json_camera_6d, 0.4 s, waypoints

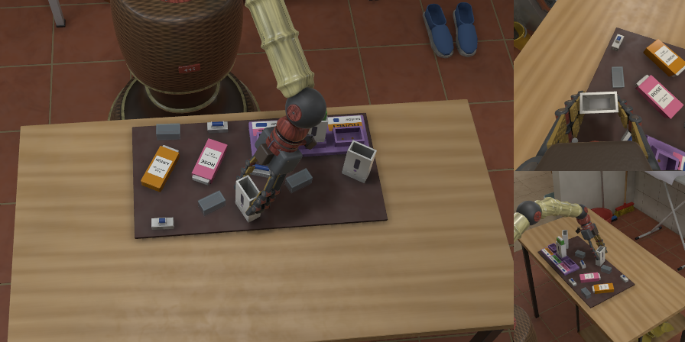R -17 54 1755, -42 65 64, -52 -75 42, 58. Camera 2442, 4 -51 -86
{"arm": {"position": [-0.017, 0.054, 1.755], "rotation": [-0.750, 0.154, -0.644, -0.515, -0.746, 0.422], "gripper": 0.058}}

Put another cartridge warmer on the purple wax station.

{"arm": {"position": [-0.005, 0.004, 1.677], "rotation": [-0.665, 0.255, -0.702, -0.645, -0.669, 0.368], "gripper": 0.049}}
